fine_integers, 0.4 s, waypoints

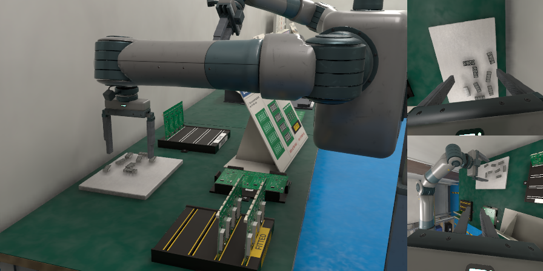R 510 -200 367, -2 71 -71, 1 -71 -71, 30. L 695 19 71, 0 0 -100, 98 18 0, 128. Base. Camera -68 1005 516, 44 -85 -30, -89 -46 1
51016,-20003,36735,-23553,-246,115,2977,69528,1860,7072,20114,24119,-56,12800,0,0,0

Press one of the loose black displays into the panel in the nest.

51027,-20004,36728,-23559,-245,116,2976,69546,1766,5988,20123,24130,-55,8302,4,-2,0
